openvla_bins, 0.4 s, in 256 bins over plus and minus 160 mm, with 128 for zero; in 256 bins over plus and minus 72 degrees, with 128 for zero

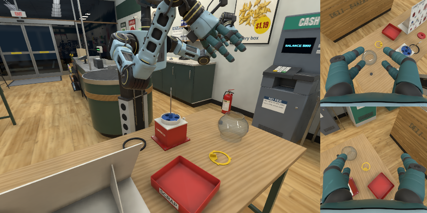R 202 -169 473, 73 63 27, 2 38 -93, 112, tips 19 -66 130, 19 67 130, -19 67 130, -19 -66 130. L 380 -319 816, -7 91 -41, -99 -3 11, 40, tips 19 28 131, 19 -28 131, -19 -28 131, -19 28 131. Base. Camera 519, -1 -92 -38

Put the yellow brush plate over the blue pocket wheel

128 152 145 123 100 125 192 128 139 128 128 118 128 128 118 128 128 138 128 128 128 128 128 128 128 90 128 128 128 128 128 128 128 128 128 128 128 128 128 128 128
